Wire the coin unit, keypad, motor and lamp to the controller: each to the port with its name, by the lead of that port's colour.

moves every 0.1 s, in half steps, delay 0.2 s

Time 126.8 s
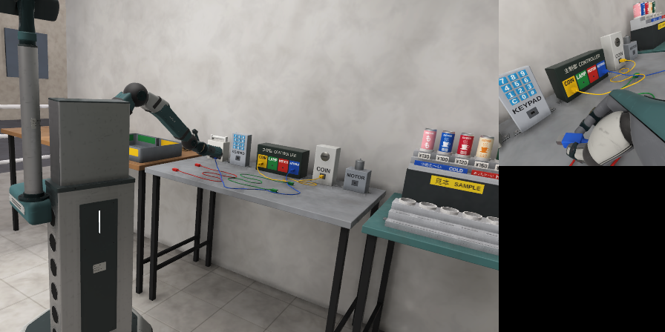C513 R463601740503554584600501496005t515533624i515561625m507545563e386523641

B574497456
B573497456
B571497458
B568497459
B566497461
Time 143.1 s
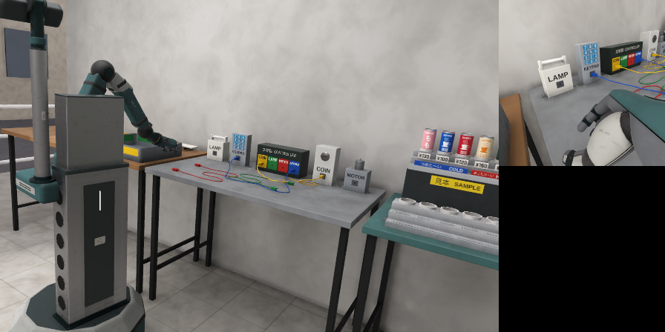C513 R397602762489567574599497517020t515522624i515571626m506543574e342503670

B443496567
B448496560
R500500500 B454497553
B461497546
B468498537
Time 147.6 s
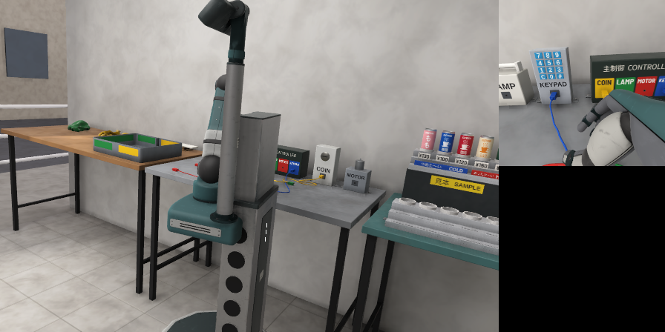C513 R485601739456572554576498565020t515522624i515571626m506543574e479507627

R384520574498478499500
R402528563499482498500
R424528547500488500500
R455518525
R482508509
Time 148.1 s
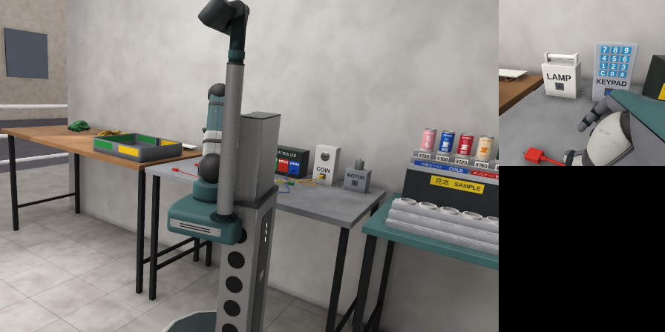C513 R453604759448576540559498581020t515522624i515571626m506543574e471517641

R498500501502500499500
hold
hold
R487512506498498501500
R475528513
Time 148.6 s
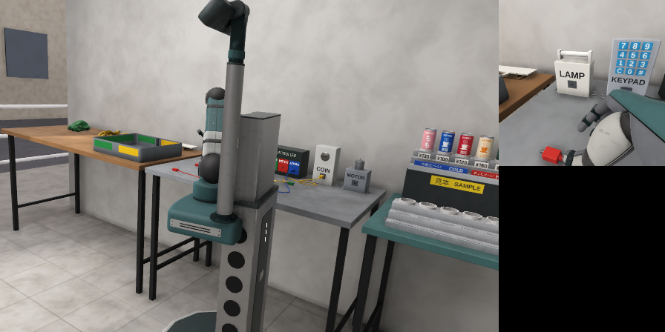C513 R447606762447576539556497583020t515522624i515571626m506543574e469520644

R464542519496496501500
R464546519496496501500
R471538515498496501500
R484530509
R491520505
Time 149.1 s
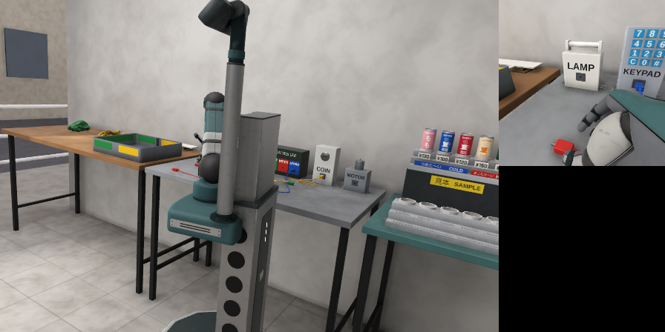C513 R441614765446576535554500584020t515522624i515571626m506543574e466526649

R495516504
hold
hold
R499502498
hold
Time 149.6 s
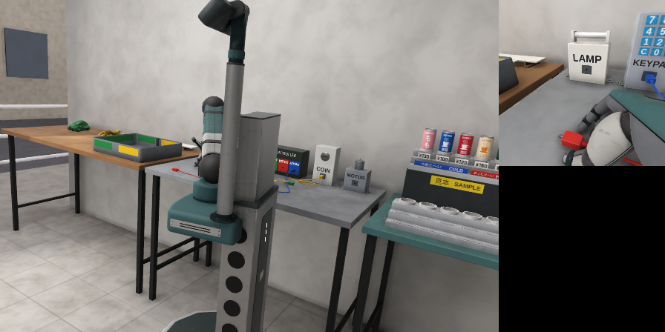C513 R439619767445576535553500585020t515523624i515571626m506543574e465530652

Rt500504500i500494500
R500502500
Rt500504500i500494500
Rt499504500i500493499
Ri500493499
Rt499504500i500494500
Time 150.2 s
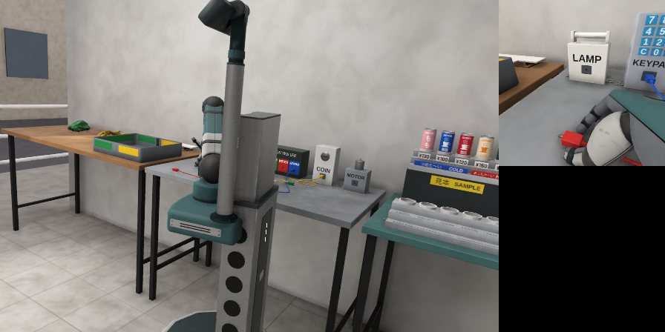C513 R439619767445576535553500585013t516527624i515567626m506543574e465530652

Rt499504500i500496500
Rt499504500i500496500
Rt499500500
Rt500510497i502490497m500500499
Rt501520493i503480492m500500497
Rt502529488i505473487
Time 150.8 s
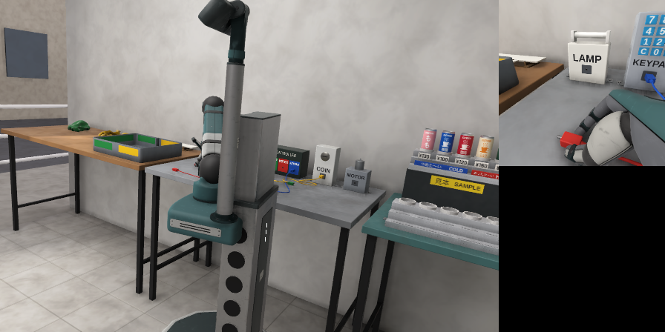C513 R439619767445576535553500585007t516530625i515560626m506543574e465530652

Rm500500497
R500496500t502525491i505476489m500500497
R500490500t501516495i503483493m500500497
R500474500t501512497i502487496m500500497
R502458499i502488496m500500497
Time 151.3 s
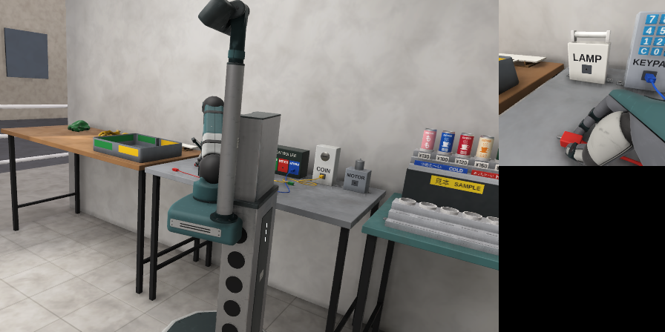C513 R438619767445576534553500585004t516532624i516558625m506544570e465530652

R513442496499506504500m500500497
R532436489496512509500m500500497
R564454478490522515500
R591480468488532522500m500501497
R606496464487540527500
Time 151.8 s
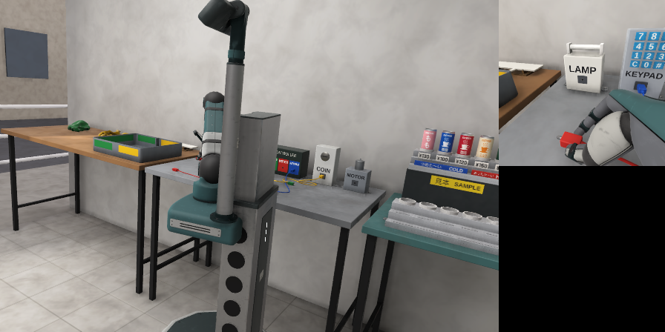C513 R441608766444575536557503582005t516531624i516559626m506544566e467524647

R610498463485542527500
R609498461487542527500t501516495i502485494
R609500461487542527500t501519494i503482493
R609500461489544526500t502522492i504479491
R610498463489544526500t502524491i504477490
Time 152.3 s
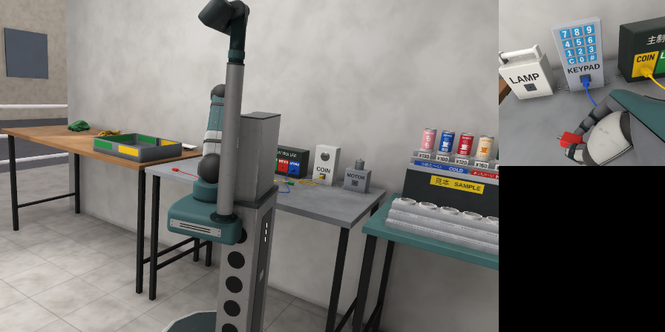C513 R467605757442566547577526558006t516531624i516558625m507545563e475516640

R610498463491546526500t503527489i505475488
R611498460491546526500t503527489i503473487
R609498461493546525500
R609498459492546523500t504527489
R609498461492548523500
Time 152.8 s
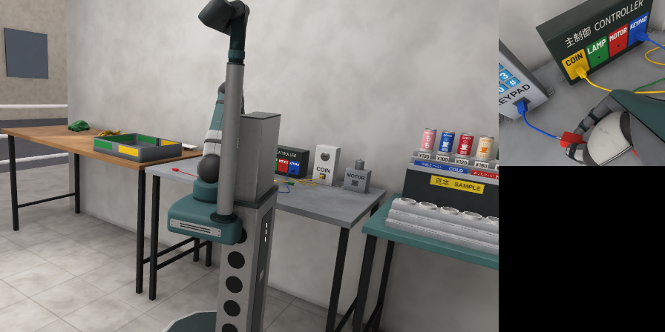C513 R491604749448559562584547525004t515532624i517558625m506545563e483512634

R609498461494548524500
R607498461494548523500
R607498461496548522500
R605500466496548522500
R598508472497544519500
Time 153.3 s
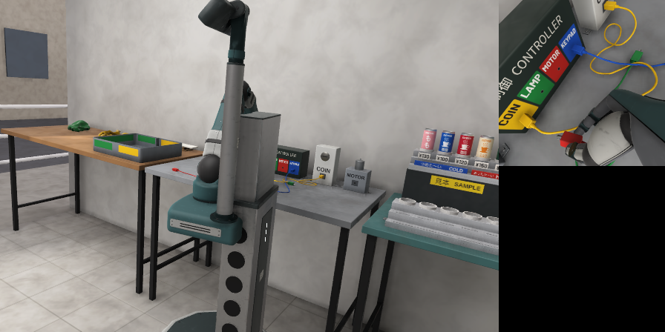C513 R522603738468553578573567484004t516532624i516558625m507545563e491510630

R575522493498530513500
R549532513498516507500
R529536521
R518528518
R511516509t503520493i503479491
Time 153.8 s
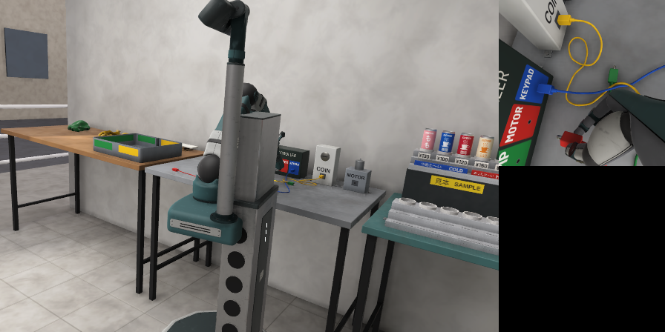C513 R543607735486552584554575462004t516532624i516558625m507545563e498514632

Rt502513496i502487495m500501499
Rt502512497i502488496
hold
R501498502
R505498509501498498500
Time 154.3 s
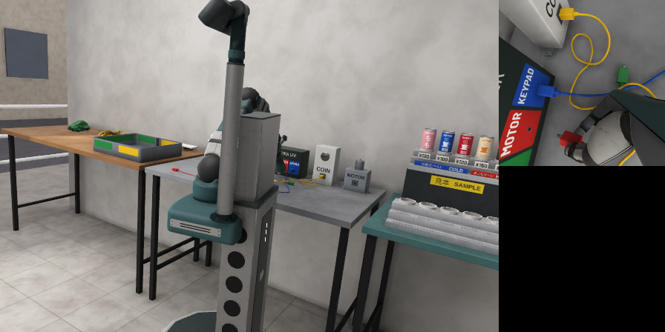C513 R546611738487552584554575461006t517531624i516559625m507546562e500517636

R511498518501494496500
R518498526500492494500
R521498529500492494500
R520498528500492494500
R517498524500494494500
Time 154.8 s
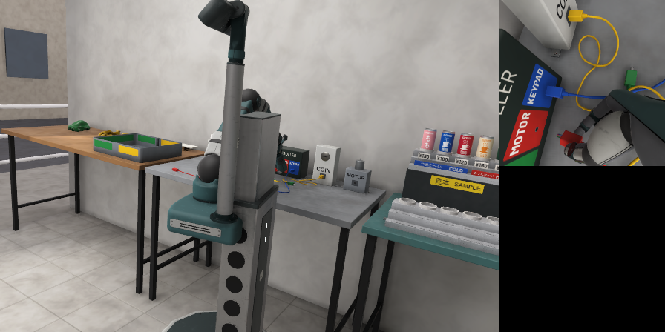C513 R548611741485553584557574464006t517531625i516559626m507546562e502519637

R514498519
R508498514t500513496m500499501
R504498507
hold
hold
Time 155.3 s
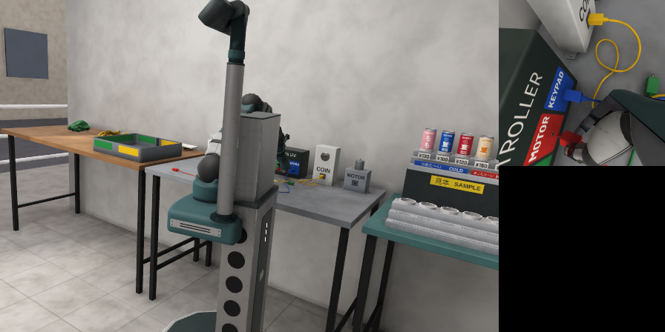C513 R551610746484553583561572466006t517531625i516559626m507546562e504523641

R500500500
hold
R501500502498498499500
R501502504496496499500
R504502505496496499500
R504500507
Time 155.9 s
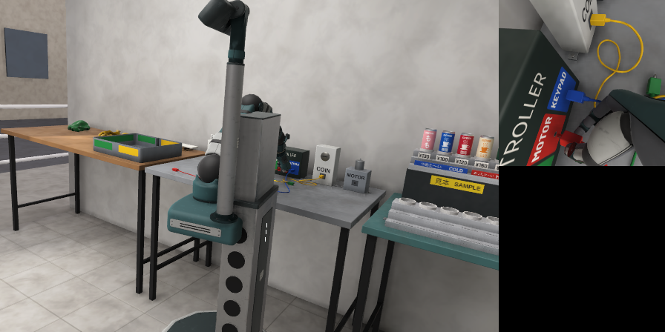C513 R552610747483554583561571466005t517531624i516559626m507545563e504524641

R505500509
R505500509
R504500505
Rt501515495i503484494
Rt501518494i503481493
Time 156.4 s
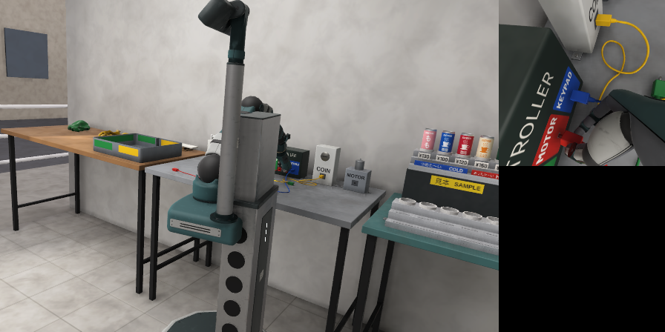C513 R553611749482555582562571466005t516531624i516559626m507545563e505526643

Rt502520493i504478491
R501500504t502525490i504474488
R505498511t503531486i506469483
R508494523500500500500i505468483
R510492528t504530487
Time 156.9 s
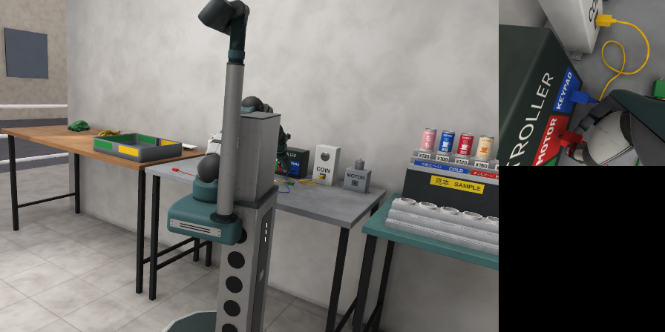C513 R553611749482555581562571466004t516533624i518559626m507545563e505526643

R510492528t506530487
R507494523t505530486
hold
hold
R505498517
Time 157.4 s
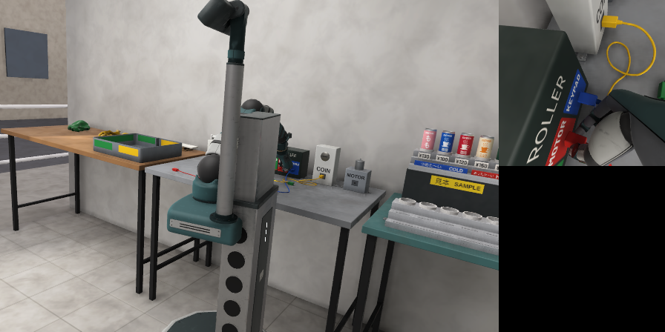C513 R554610752482556581561571465003t511534623i515560626m507545563e506529645

hold
R503498512
R502500506
R500500500
R497500497
R499500496
hold
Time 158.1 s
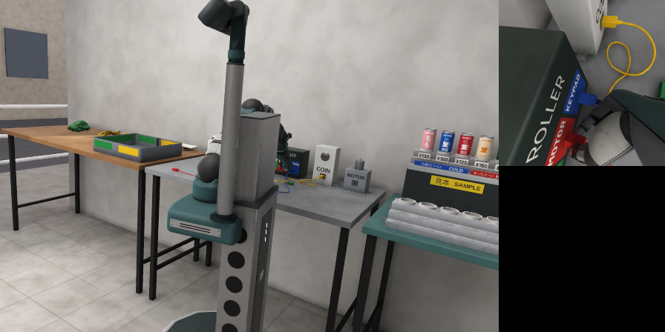C513 R554610751482556581561571465004t512533623i516560626m507545563e506528644

hold
Rt504525490i505473488
Rt502510497i502489496
Rt500499500i500501500
Rt500497500i499503500
Rt500496500i499505500
Rt501490500i499511499m500500502
Rt502490500m500499507
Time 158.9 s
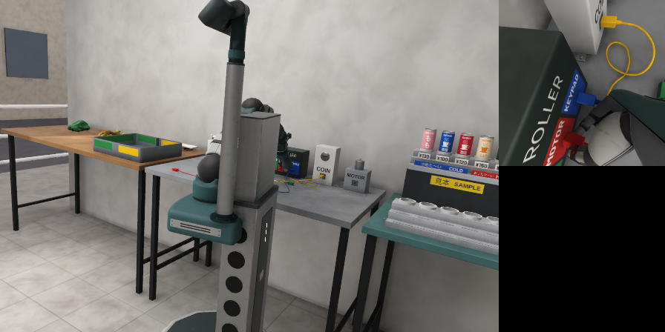C513 R554610751482555581562571466007t512531624i516562626m507545563e506528644

Rt502494501i500506500m500499505
Rm500500506
Rt501501501m500500505
Ri501502500m500500505
R501496496i500502500
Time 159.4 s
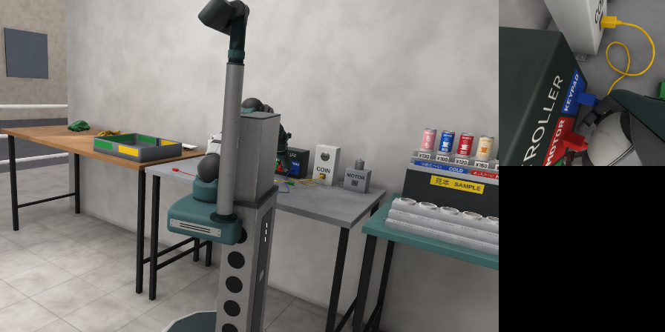C513 R554610751482555581562571466021t514521624i515571625m507544569e506528644

R502490491i500502500
R502476479m500500501
R500464465499500498500
R491454446499496496500
R475450432500488492500i500499500
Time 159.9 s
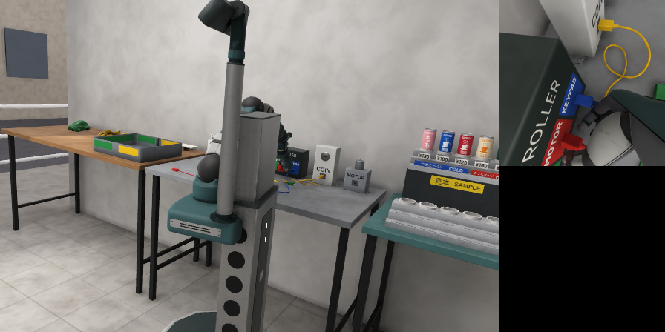C513 R554609750482555581562571465020t515522625i515571625m507544573e505525642

R447452430501472481500
R421460435502456470500
R408464441502446464500
R406466446502446462500
R416470453501454466500
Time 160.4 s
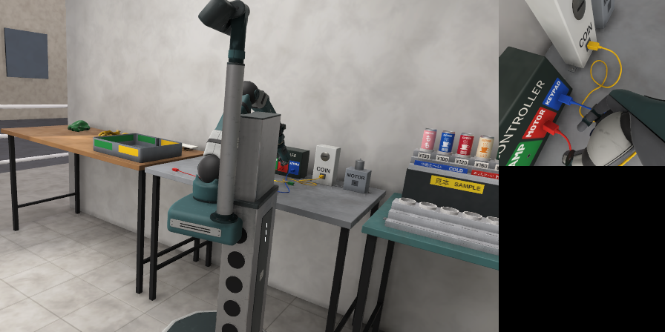C513 R547597734477557579573564475020t515522625i515572625m507544574e497510626

R431478463501464475500
R459488480500478485500
R481496493
R494500502500498500500
hold
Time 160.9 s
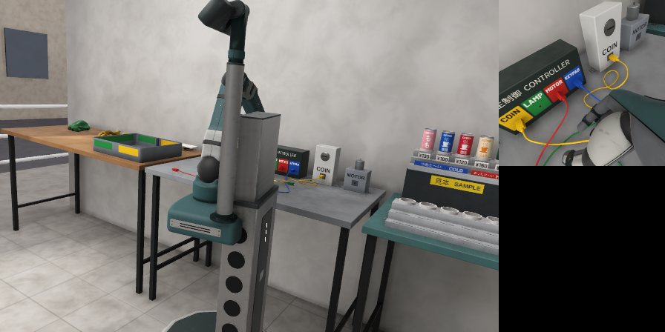C513 R526590721465564568591539510020t515522625i515571625m507544574e487501611

hold
hold
B508500505
B523500515
B539501526
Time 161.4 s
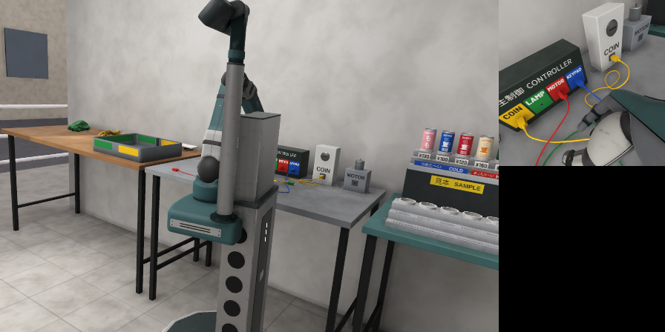C513 R525590721464564568591539511020t515522625i515571625m507544574e487501611

R494500502 B550501533
B554502535
B550501532
B539501525
B523500514
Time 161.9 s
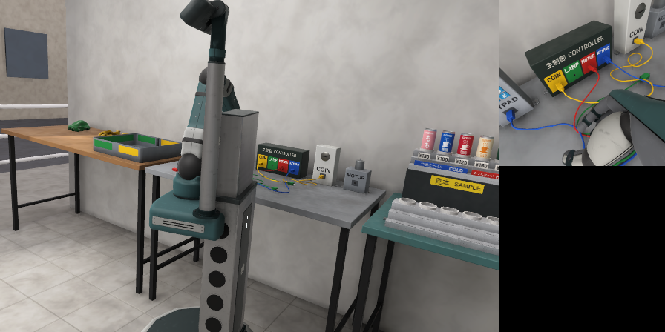C513 R489590730458564564590539520020t515522625i515571625m507544574e466501616

hold
hold
R502500500
hold
hold
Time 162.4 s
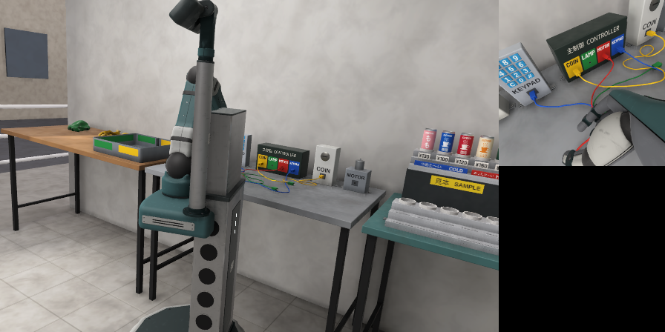C513 R477590732455564562589539523020t515522625i515571625m507544574e453501618

R475508495503486490500
R444516490505470479500
R415522484508456469500
R397528482511446462500
R386532480512442458500
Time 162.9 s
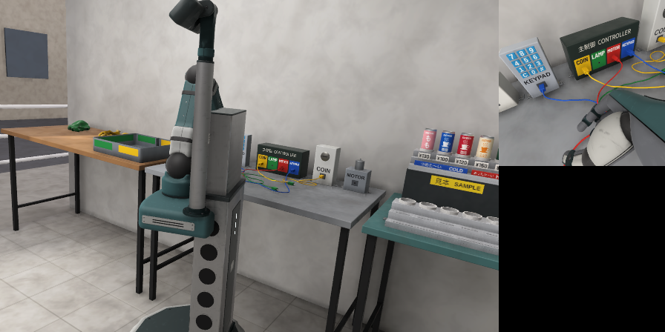C513 R469592731454567558588530536020t515522625i515571625m507544574e452500617

R380534479513444460500
R376536477510450470500
R376538477507458481500
R390534481505470491500
R413528484502480498500
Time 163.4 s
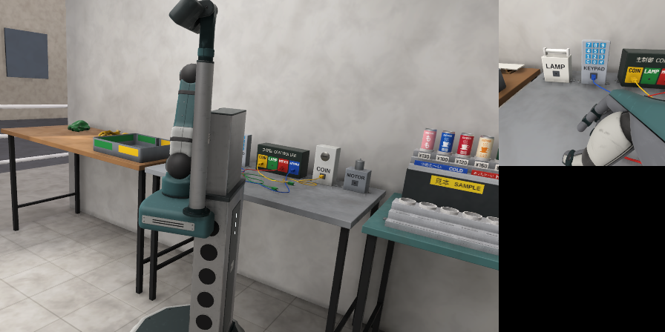C513 R441601725453578542566499575020t515522625i515571625m507544574e447500617

R448518491500490500500
R477506497
hold
hold
R498500500500500500500
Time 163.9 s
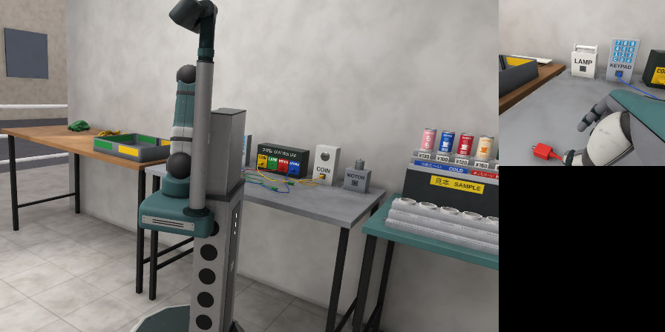C513 R427606722450578537556496583020t515522625i515571625m507544574e443501620

hold
R491506505500500502500
R478518513499498504500
R463534521499496504500
R452544529499496506500
R453546527499496506500
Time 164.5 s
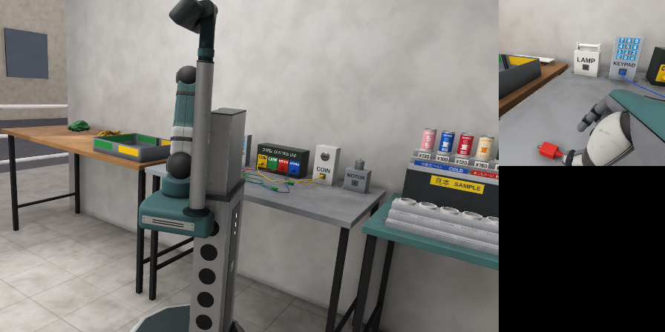C513 R423608724449578537555497583020t515522625i515571625m507544574e442502622

R468540519
R483530508501498504500
R490520503
R494512503
R498506502500500500500
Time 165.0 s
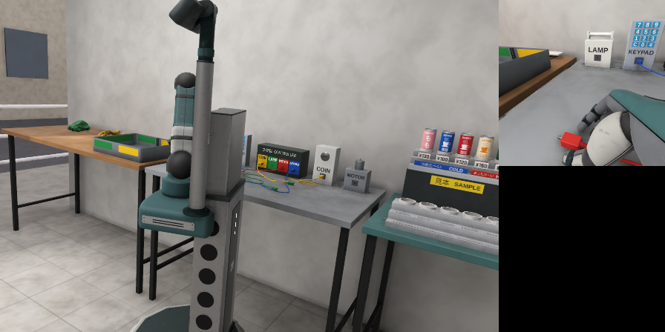C513 R415618728445576535553500585020t515522625i515571625m507544574e439508634

hold
hold
Rt499506500i500495500
hold
Rt499506500i500495500
Rt499506499i500495500
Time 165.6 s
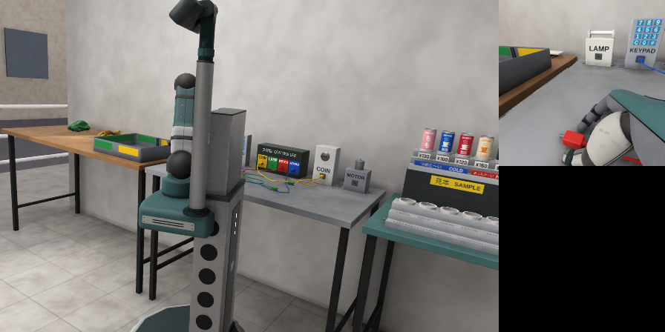C513 R414619729444575535553500585019t516523625i515571625m507544574e438509636

Rt499506499i500495500
Ri500494500
Rt499504500i500494500
Rt499503500i500493500
Rt499500500i500497499
